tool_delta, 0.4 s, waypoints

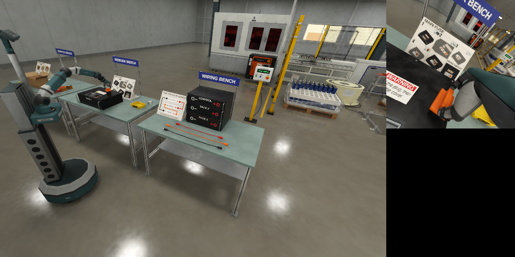R -1059 776 2125, -13 99 9, 58 1 81, 30, tips 14 15 125, 14 75 125, 6 44 63. Base. Camera 1804, 3 53 85, 100 -6 0

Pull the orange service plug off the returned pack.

R497502506499500500485t502525495i504475494m500500500 B500500500
